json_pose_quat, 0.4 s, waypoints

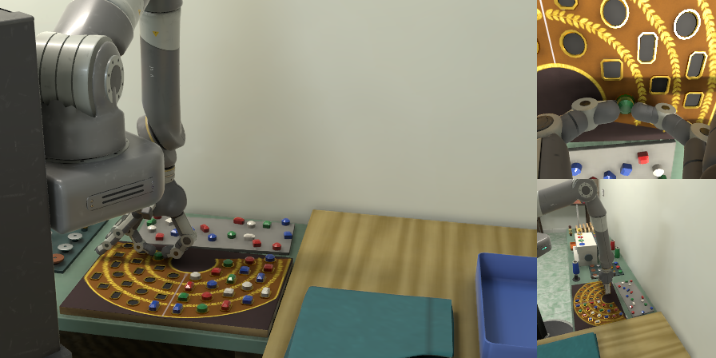R 416 302 29, -3 4 -100, -56 83 5, 13, tips 0 -20 158, 30 117 163, 0 16 160, -30 118 162. Base. Camera -590 -1088 892, 64 67 -37, 73 -68 2
{"arm": {"position": [0.416, 0.302, 0.029], "rotation": [0.009, 0.294, -0.955, -0.025], "gripper": 0.013, "thumb": [0.000, -0.020, 0.158], "index": [0.030, 0.117, 0.163], "middle": [0.000, 0.016, 0.160], "ring": [-0.030, 0.118, 0.162]}, "base": [0.000, 0.000, 0.000]}

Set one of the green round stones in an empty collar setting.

{"arm": {"position": [0.415, 0.301, 0.035], "gripper": 0.015, "thumb": [0.000, -0.022, 0.158], "index": [0.030, 0.118, 0.163], "middle": [0.000, 0.018, 0.160]}}
